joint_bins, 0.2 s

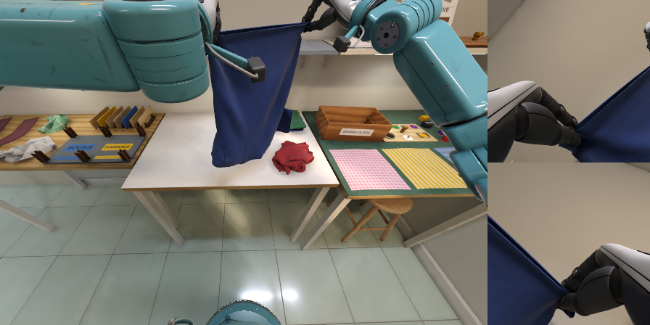R joints 88 38 -48 85 50 -33 22, 713 -175 1285, 76 36 -55, 49 23 84, 0, tips 13 42 125, 22 49 125, 2 51 126. L joints 122 25 -88 121 20 -97 90, 550 50 1287, 84 1 -54, -54 -1 -84, 0, tips 13 -44 125, 23 -51 126, 2 -49 126. Torso joints 283. Base. Head -1 46. Camera 158 -1 1339, 70 -1 -72, -2 -100 0

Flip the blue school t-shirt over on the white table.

128 128 128 128 128 128 128 1 128 128 128 128 128 128 128 128 128 128 128 128 128 128 128 128 0 128 128 128 128 128 128 128 128 128 128 128 128 128 128 128
